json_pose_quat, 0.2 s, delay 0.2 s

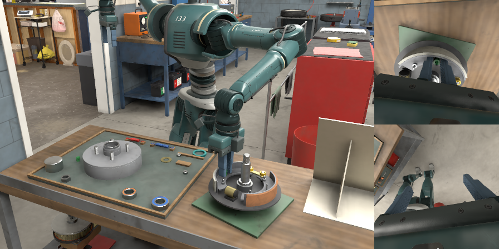R 302 -286 1188, 0 0 -100, 0 -100 0, 110. L 283 595 944, 0 0 -100, -95 -32 0, 18. Base. Camera 810 1270 1444, -47 -79 -39, -86 51 0
{"right": {"position": [0.302, -0.286, 1.188], "rotation": [0.000, -1.000, 0.000, 0.000], "gripper": 0.110}, "left": {"position": [0.283, 0.595, 0.944], "rotation": [0.001, 0.812, -0.583, 0.001], "gripper": 0.018}, "base": [0.000, 0.000, 0.000]}

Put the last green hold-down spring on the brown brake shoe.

{"left": {"position": [0.296, 0.578, 0.976], "rotation": [0.000, 0.842, -0.539, 0.001], "gripper": 0.025}}
